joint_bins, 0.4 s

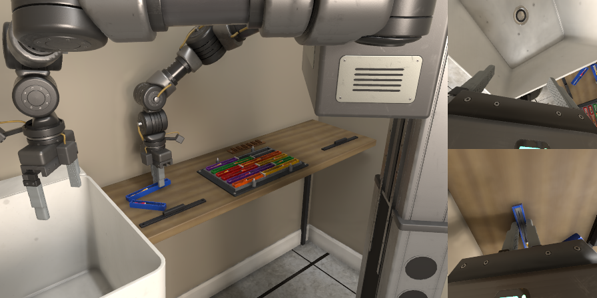R joints 69 21 -113 59 -54 -3 80, 560 -265 17, 0 0 -100, -78 62 0, 17. L joints 92 15 -112 71 -70 9 147, 608 177 225, 0 0 -100, 0 -100 0, 110. Torso joints 844. Base. Camera 200 752 597, 13 -91 -41, -99 -13 -2

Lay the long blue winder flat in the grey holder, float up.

135 135 132 145 120 123 135 26 128 128 128 129 128 128 128 255 128 128 128 128
